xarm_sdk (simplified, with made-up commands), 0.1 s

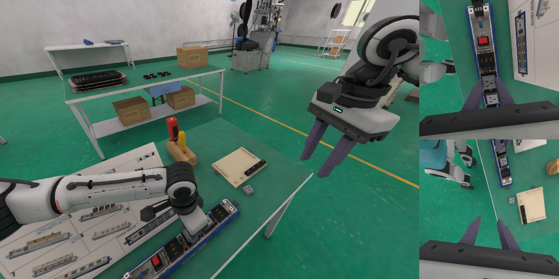R 351 -340 1107, 0 0 -100, 100 0 0, 48. L 368 -11 866, 0 0 -100, 91 41 0, 37. Base. Camera 154 -21 1391, 77 -19 -61, -24 -97 0
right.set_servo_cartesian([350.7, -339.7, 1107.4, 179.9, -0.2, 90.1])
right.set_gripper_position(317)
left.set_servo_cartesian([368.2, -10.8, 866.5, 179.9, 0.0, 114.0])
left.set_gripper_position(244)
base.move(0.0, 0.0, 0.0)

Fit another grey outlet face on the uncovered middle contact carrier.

left.set_servo_cartesian([368.4, -10.3, 862.7, 179.9, 0.2, 113.8])
left.set_gripper_position(177)
